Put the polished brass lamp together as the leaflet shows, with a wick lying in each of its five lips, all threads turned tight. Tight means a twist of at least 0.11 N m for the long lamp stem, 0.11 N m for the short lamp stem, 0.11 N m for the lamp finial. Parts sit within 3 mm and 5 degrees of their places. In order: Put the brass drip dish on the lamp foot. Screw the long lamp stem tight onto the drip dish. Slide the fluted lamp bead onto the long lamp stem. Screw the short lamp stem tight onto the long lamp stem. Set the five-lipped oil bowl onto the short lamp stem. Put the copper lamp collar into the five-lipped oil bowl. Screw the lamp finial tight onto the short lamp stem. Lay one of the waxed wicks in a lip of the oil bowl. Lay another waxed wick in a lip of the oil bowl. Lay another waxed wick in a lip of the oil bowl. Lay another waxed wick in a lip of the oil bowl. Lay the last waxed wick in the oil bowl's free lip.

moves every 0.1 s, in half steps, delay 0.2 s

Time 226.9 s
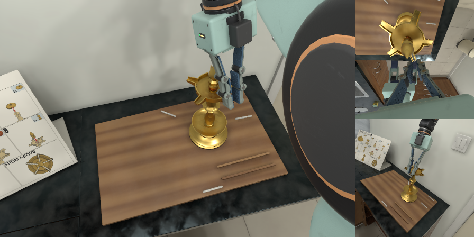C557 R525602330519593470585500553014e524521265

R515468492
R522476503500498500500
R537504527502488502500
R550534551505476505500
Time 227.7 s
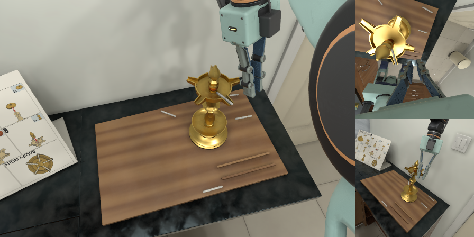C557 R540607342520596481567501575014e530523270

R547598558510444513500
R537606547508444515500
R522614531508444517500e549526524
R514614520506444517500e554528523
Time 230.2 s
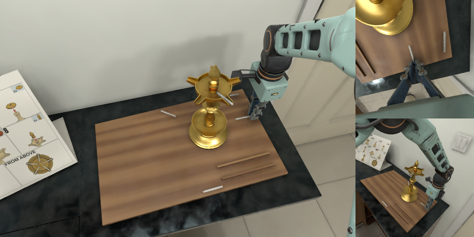C557 R552659357500600500479500598005e552540284

hold
hold
hold
R498484502
R498460502
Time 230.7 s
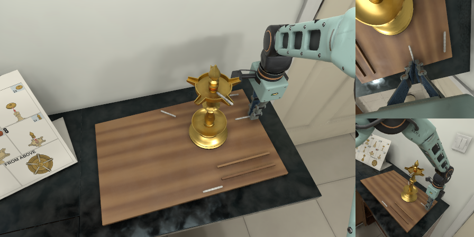C557 R552659357500600500479500598005e552540284

R500422500500500496500
R502390500501500492500
R500372498501498488500
R500368498502498484500e477454459
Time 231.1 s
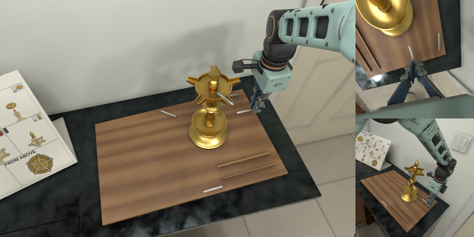C557 R552643357502600501479499598005e549533278

R498366500502498482500
R495364495502498484500
R481370490502498484500
R468374482502498482500
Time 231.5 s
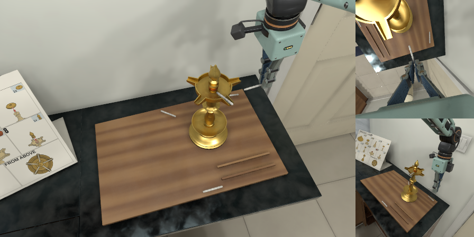C557 R552614357514599504477499597005e543523269

R447400471502498482500
R434438466502500484500
R435488470504500484500
R448528477504498486500
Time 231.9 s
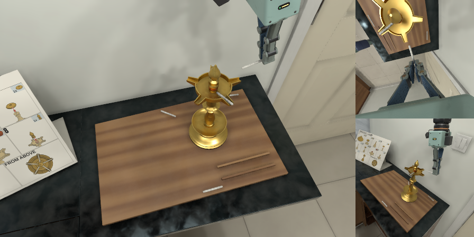C557 R541592351526596507476500597005e535516260

R469542488501498490500
R484532496501500494500
R494518499
hold
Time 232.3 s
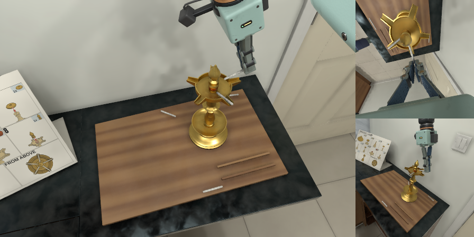C557 R534598348535593509475500597005e530515258

hold
hold
hold
R498504498
R496510498
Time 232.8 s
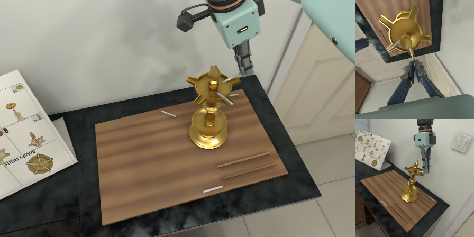C557 R533599348534593509475500597005e530515258

R492514497
R492514497
R494512497
R496508500
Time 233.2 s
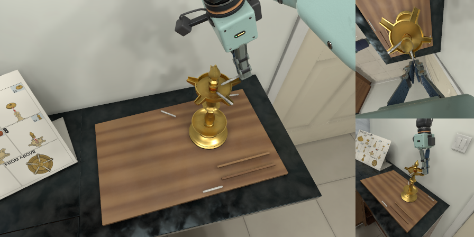C557 R532601347535593509475500597005e529516258

hold
hold
hold
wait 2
R500500500500500500510
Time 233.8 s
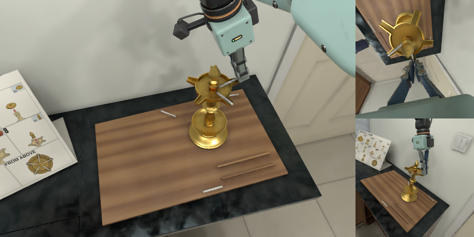C557 R532602347534593509475500597005e529516259

R500500500500500500508
hold
hold
hold
hold
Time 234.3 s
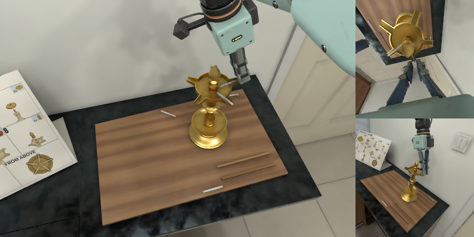C557 R532602347534593509475500597014e529516259

R507492505
R514488514
R524514537500502504500
R527546560497504508500
R531574578496506514500e526560582
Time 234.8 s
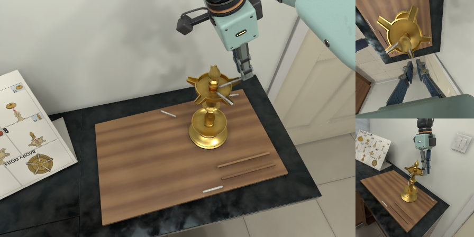C557 R534602351533594509476500597014e530518262

R530588582498508518500
R530598580498508520500
R525604576498506520500
R520610563500506520500
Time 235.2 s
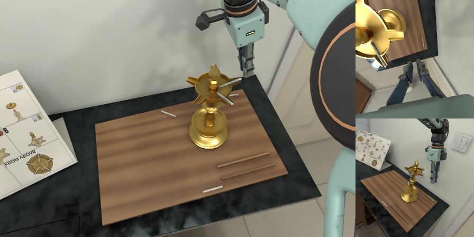C557 R542623370520598502482501598014e536534281

R518614551500508520500
R510606531500508520500
R502590514500506518500
R500562504500504514500
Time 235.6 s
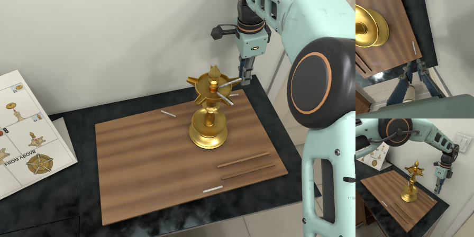C557 R545645379507600500487501599014e543554294

R500536502501504508500
R500516500501502504500
hold
hold
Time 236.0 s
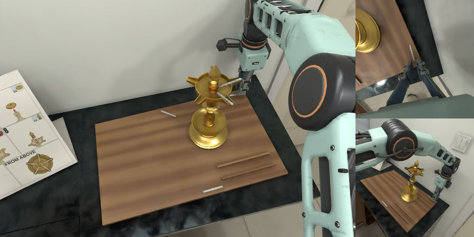C557 R545654379500600499490501599014e546559295

R500500500
hold
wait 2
R500512500
R500522500
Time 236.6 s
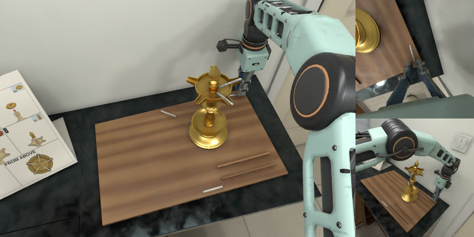C557 R545654379500600500490500599014e546559295

R500524500500498500500
R500518500
R502512500
hold
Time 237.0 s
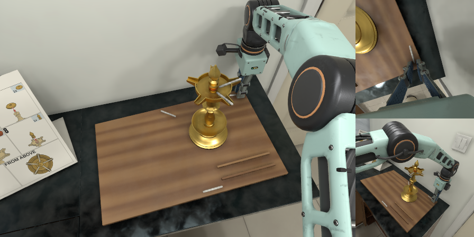C557 R545659379500600500489500599014e546561296

R502506500500500500486
hold
hold
R500504502
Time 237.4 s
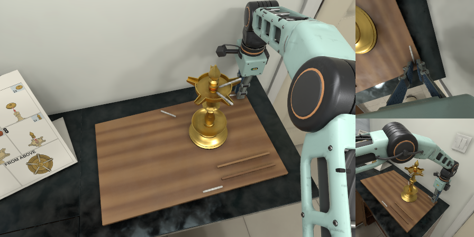C557 R545659379500600500489500599007e546561296

hold
hold
hold
hold
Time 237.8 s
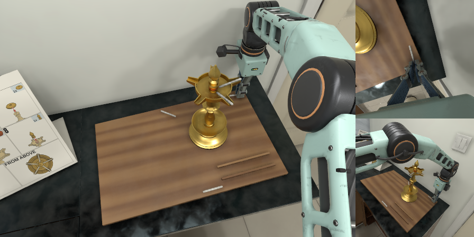C557 R545659379500600500489500599005e546561296

R500486502
R500462500500498500500
R500424500500486496500e500468486
R500392500503472492500e498454480
R500374498503456488500e491444475
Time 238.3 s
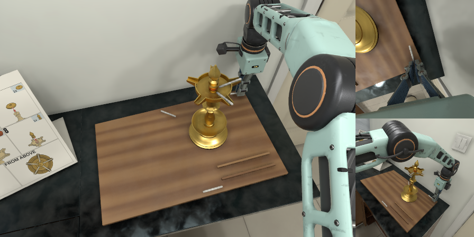C557 R545653379500600500487500599005e546557294

R500370498504442486500e488442470
R496368498506438485500e488438464
R489370493508436485500e492432455
R470378480510436485500e491422440
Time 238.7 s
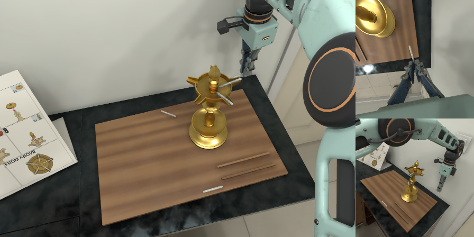C557 R545622379509599507447499585005e544543287

R451394470512438487500e491418428
R429428457513438490500e490420418
R412458445513438492500
R410480443513440496500
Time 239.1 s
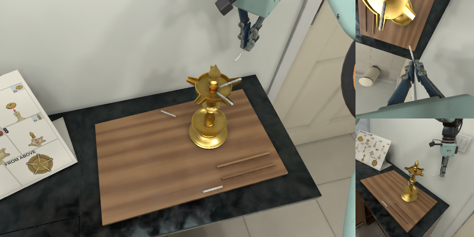C557 R537601375513597520416500555005e542525272

R426494450512446498500
R454508464510460499500
R479514477506474501500
R491512491
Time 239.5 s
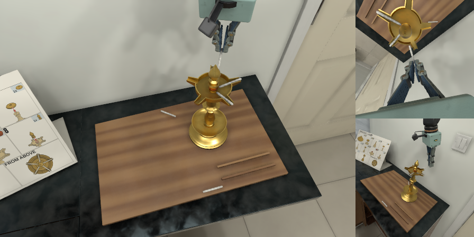C557 R519597363506594534401501514005e541514256

R498504500500496502500
hold
hold
hold
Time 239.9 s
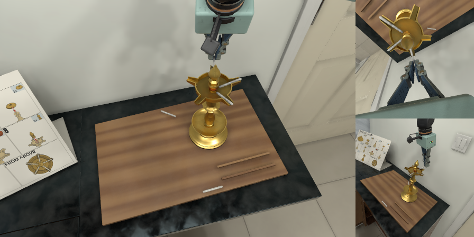C557 R517599361502593536400500506005e542513254

R500504498
R499508496
R499512492
R499514492500498500500
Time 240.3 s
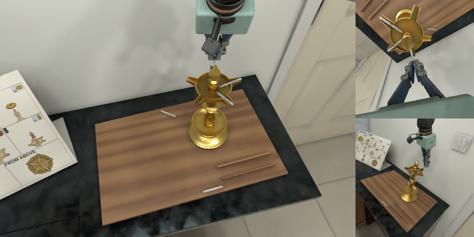C557 R517600361502593536400500506005e542513254

R499512494
R499508496
hold
hold
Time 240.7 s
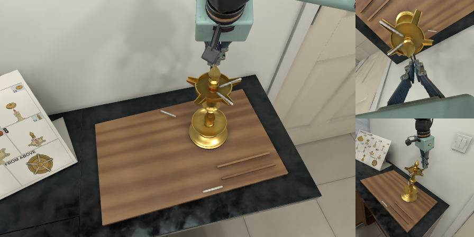C557 R517602359501593536400500505005e542513254

hold
hold
hold
R500500500500500500510
R500500500500500500508
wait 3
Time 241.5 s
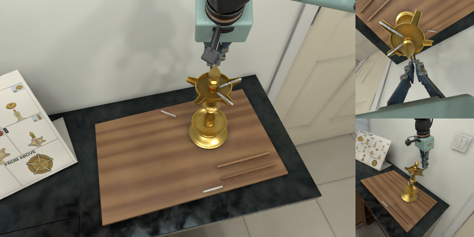C557 R517602359501593536400500505014e542513254

hold
R499488506
R494476513
R468484518
R437504518500498500500
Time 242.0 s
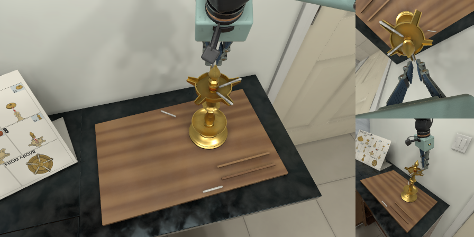C557 R517600360501593536400500505014e541513254

R411532515496486500500
R398554510492472499500
R399572506486454496500e487552571
R403582502482442496500
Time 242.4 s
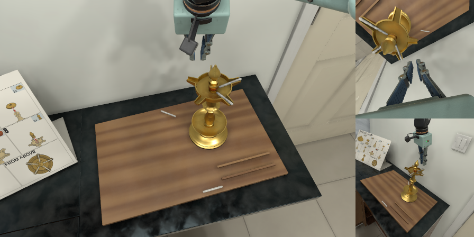C557 R502604364499594533400500497014e537519264

R421596502482438496500
R436608500483436494500
R456618501485434490500
R472620501485434488500
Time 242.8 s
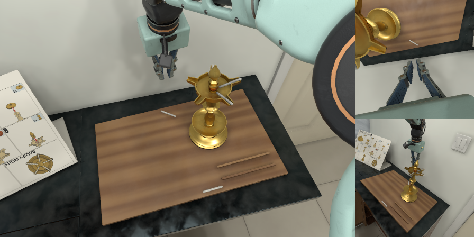C557 R482623365491598518410500455014e533536282

R488606499488440486500
R496588500492446487500
R500558500495460491500
R500534500497474494500
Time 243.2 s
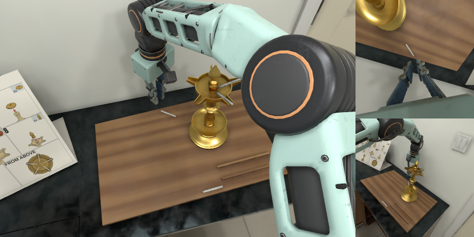C557 R477647365496600503441500419014e527555294

R500514500499486496500
hold
hold
R500500500
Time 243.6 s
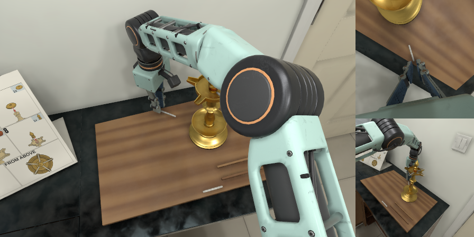C557 R477654365500600499457499410014e525559295

hold
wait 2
R500510502
R502522502
R502526502
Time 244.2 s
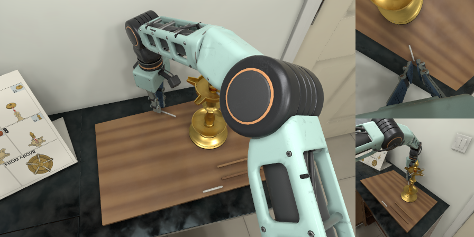C557 R477654365500600500456500410014e525560295

R500520500
hold
hold
R498504500500500500493
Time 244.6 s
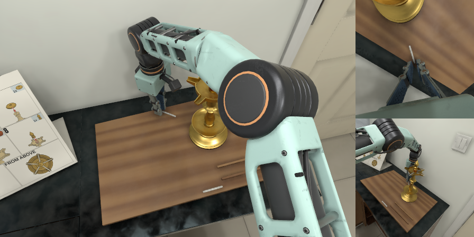C557 R477659365500600500456500410014e524561296

R498504500500500500493
R500504500500500500494
hold
hold
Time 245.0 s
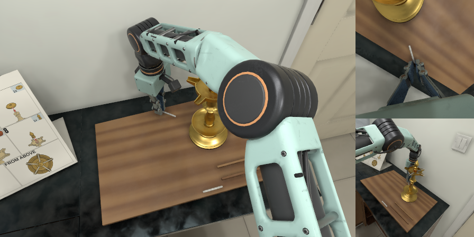C557 R477659365500600500456500410006e524561296

hold
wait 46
R500486500e510496499
R500464500500500502500e511484495
R500426500501500504500e514462486
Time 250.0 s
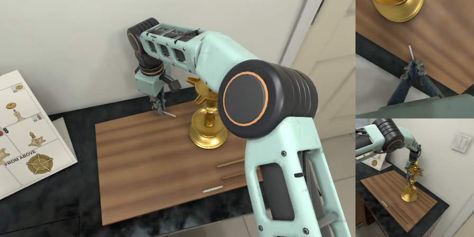C557 R477658365500600500456500410005e525561296

R500398500503498506500e519448478
R500380500505496511500e528442473
R500372500506496513500e532440470
R502370498506498515500
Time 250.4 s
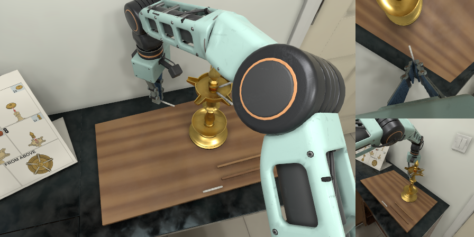C557 R477637365495600503458500409005e529551292

R507372495504498515500
R518376488506496517500
R533386478506496517500
R555412464504496515500
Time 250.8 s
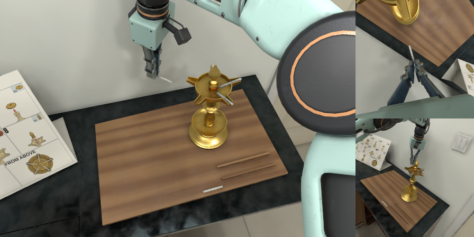C557 R479609364483598508460500409005e537537283

R572440453504496515500
R577478451504496515500e586452428
R570504458504498513500e574470441
R545520475503498510500e551486464
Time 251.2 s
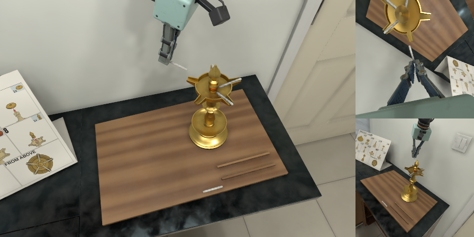C557 R493595354472595512462501408005e553524268

R524522489501498506500
R508514497
hold
R500502500
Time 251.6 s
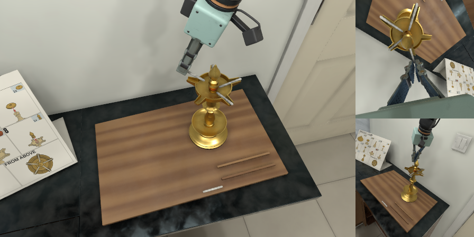C557 R500599351467593514463501407005e561522262

hold
hold
hold
R502504498
R504508497
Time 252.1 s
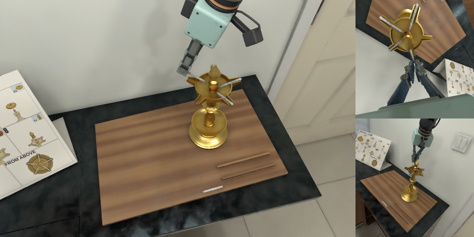C557 R500599350467593513463500407005e561522263

R506512497500500502500
R506514497
R506512497
R504508499
